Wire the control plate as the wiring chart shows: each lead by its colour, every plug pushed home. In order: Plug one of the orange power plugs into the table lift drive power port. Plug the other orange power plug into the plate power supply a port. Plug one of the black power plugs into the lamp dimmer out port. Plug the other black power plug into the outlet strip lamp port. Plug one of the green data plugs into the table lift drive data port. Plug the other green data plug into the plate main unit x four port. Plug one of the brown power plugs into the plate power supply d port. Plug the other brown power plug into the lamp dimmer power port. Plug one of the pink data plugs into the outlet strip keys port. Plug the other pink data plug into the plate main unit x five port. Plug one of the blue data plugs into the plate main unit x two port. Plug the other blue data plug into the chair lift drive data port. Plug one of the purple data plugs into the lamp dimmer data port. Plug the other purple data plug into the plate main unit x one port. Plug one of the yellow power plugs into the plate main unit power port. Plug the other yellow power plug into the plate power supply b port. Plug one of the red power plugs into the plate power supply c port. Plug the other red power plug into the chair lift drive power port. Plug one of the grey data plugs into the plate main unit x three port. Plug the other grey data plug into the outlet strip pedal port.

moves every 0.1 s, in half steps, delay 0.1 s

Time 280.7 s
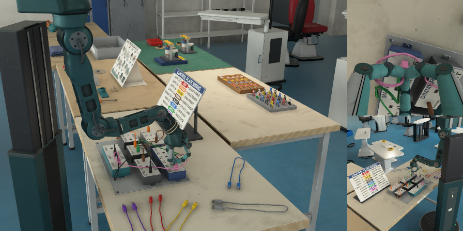C522 R506715639500600500400500492002t500490635i506504634m491505635e430658608

R500494500t500490502i510506503
R500490500
R500470500m499501500
R500446500
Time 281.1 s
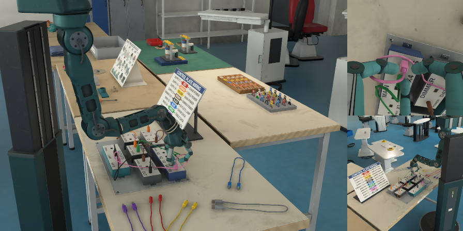C522 R506714639500600500400500492028t500478636i519511637m481511636e430658608

R502430500
R502426500502504500500t500501500
R509438489515526490500
R517454478530550482500
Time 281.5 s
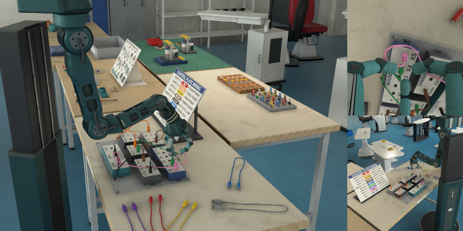C522 R507701639500600500400500493028t500477637i519511637m481511636e431658609

R522464469537564477500
R524464469539566477500
R524464467541564475500
R524464465543562474500
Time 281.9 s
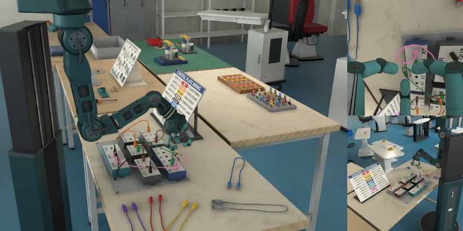C522 R511691634519596521407511535028t500478637i519511637m481511636e425658605

R524462463543562474500
R525462461543562474500
R527462458545560474500
R526462454547560472500
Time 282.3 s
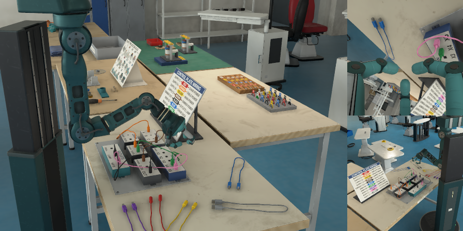C522 R517683626549581534434508575028t500478637i519511637m481511636e418658602

R526460452549558472500
R526462452549558472500
R526462450549558470500
R526462448548556468500
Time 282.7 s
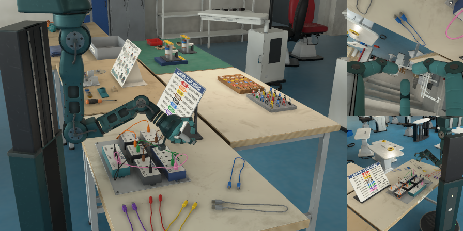C522 R524674617577556531471487595028t500478637i519511637m481511636e413658601

R525462446548554468500
R525462444548554466500
R525464444548554464500
R525464442548554464500
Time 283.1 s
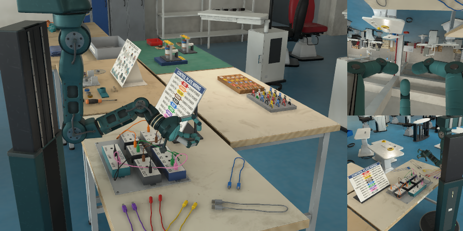C522 R530665605595528511502457590028t500478637i519511637m481511636e412658601

R525464442548554462500
R523464443548554462500
R523466445547554460500
R521468445545552458500
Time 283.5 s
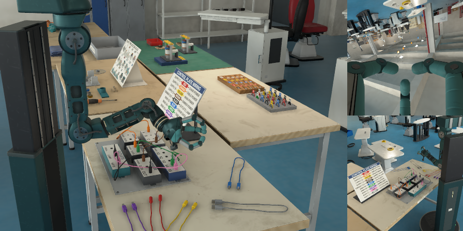C522 R535657592598503478517427566028t500478637i519511637m481511636e419658603

R521468445545552458500
R519468443545554458500
R519466445543554458500
R517468445541554457500
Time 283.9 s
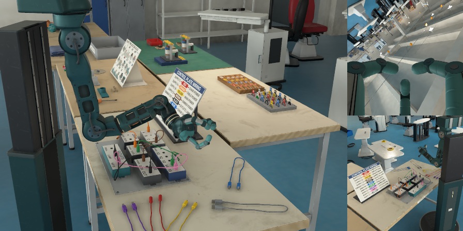C522 R539650579580488442510406532028t500478637i519511637m481511636e432658605

R517468445541554457500
R518468447541554457500
R516466450541554455500
R514466448539554455500
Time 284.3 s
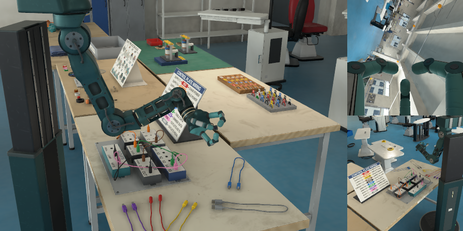C522 R542643567547490413486401504028t500478637i519511637m481511636e450653608

R514468448539554457500
R514468448539554457500
R512466448539554457500
R510464448537556457500
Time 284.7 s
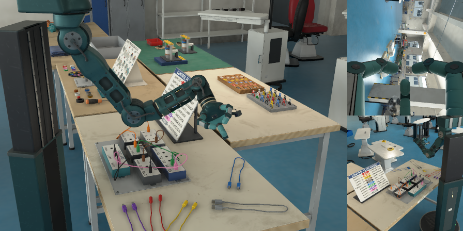C522 R544637556509508401453412489028t500478637i519511637m481511636e470642606

R510464448537556457500
R508464449537556455500
R508462449537556455500
R506462449537558457500
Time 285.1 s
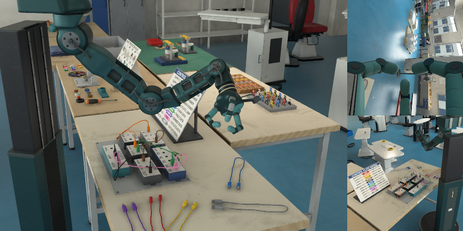C522 R545630545476536410425435494028t500478637i519511637m481511636e486627599

R504460449537558457500
R502460449537556457500
R502460449537556459500
R500464454534554463500
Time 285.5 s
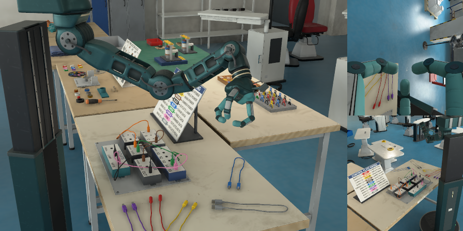C522 R545623535460568438410460515028t500478637i519511637m481511636e496608586

R498476470521534475500
R499492490
hold
R502500504498500500500
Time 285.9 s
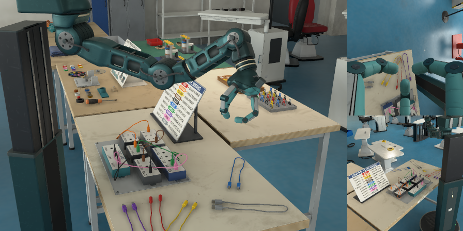C522 R545618529460583461410472533028t500478637i519511637m481511636e498597576

hold
R500500500
B500500501
B500500507
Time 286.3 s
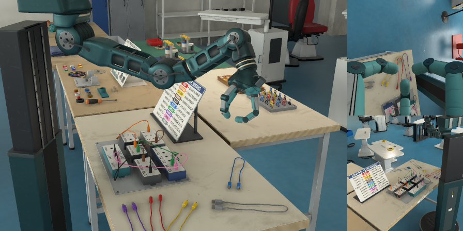C522 R545618529460583461410472533028t500478637i519511637m481511636e498597576

B500500519
R502500504 B500500534
B500500547
R503498508 B500500559
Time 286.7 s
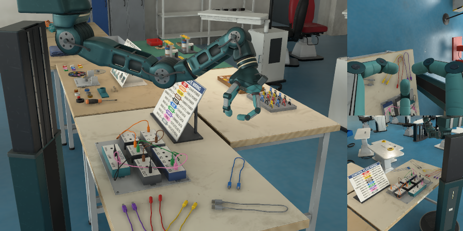C522 R549618536462583459408472529028t500478637i519511637m481511636e499597581

B500500567
B500500573
B500500576
B500500578
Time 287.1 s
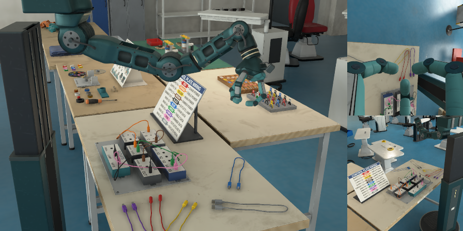C522 R560618566470583453405472511028t500478637i519511637m481511636e502597601

B500500576
B500500571
B500500564
B500500554
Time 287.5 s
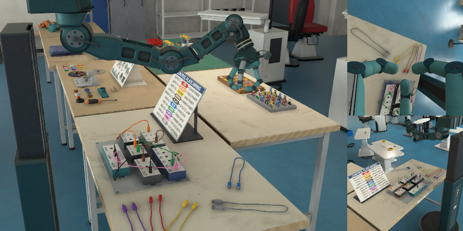C522 R565618602482583447404472490028t500478637i519511637m481511636e501597623

B500500542
R499500496 B500500529
B500500515
R501500494
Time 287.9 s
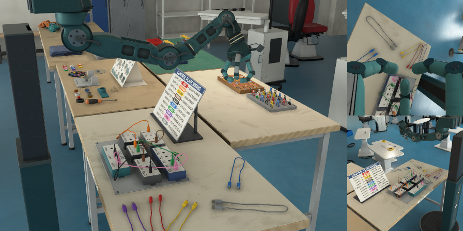C522 R564618624489583445407472477028t500478637i519511637m481511636e498597636

hold
hold
R500500500
hold
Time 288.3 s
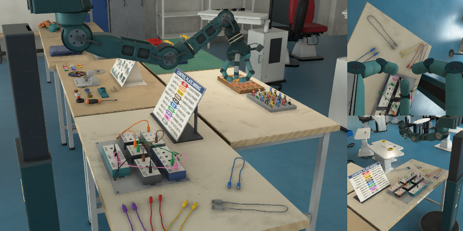C522 R564618624489583445407472476028t500478637i519511637m481511636e498597637

hold
hold
R500504500
R500514498e500514500
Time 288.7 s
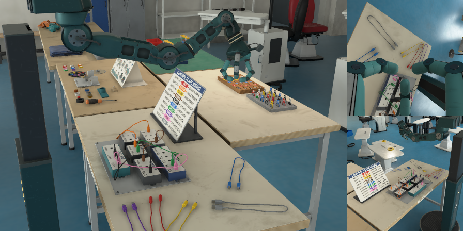C522 R564618625489583445407472477028t500478637i519511637m481511636e498597637

R500524500e500524500
R500530500e500532500
R500536502e500536500
R500546500e498544500
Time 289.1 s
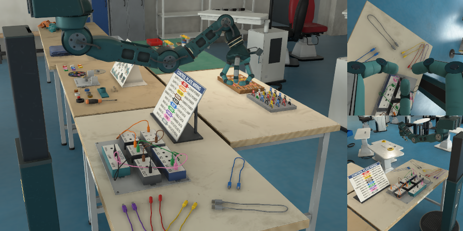C522 R564623624489583445407472477028t500478637i519511637m481511636e497601636

R500550500e498548500
R500548500e500546500
R500544500e500544500
R500544500e500544500
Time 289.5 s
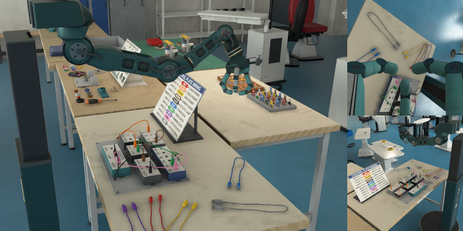C522 R564633624489583445407472477028t500478637i519511637m481511636e497611636

R500544500e500544500
R500544500e500544500
R500540500e500542500
R500542500e500542500
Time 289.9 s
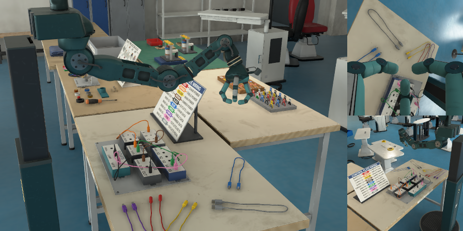C522 R564642625489583445407472477028t500478637i519511637m481511636e497620636

R500540500e500542500
R500544500e500544500
R500546500e500546500
R500546500e500546500
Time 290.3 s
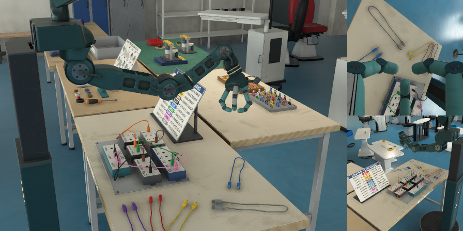C522 R564651625489583445407472477028t500478637i519511637m481511636e497629636

R500546500e500546500
R500546500e500546500
R500546500e500546500
R500544500e500546500
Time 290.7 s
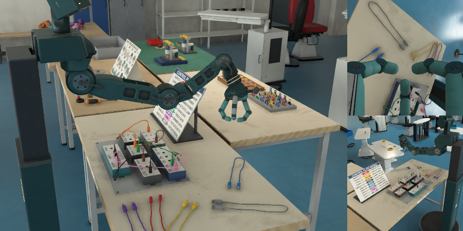C522 R564661625489583445407472477028t500478637i519511637m481511636e497639636

R500544500e500546500
R500544500e500546500
R500546500e500546500
R500546500e500546500
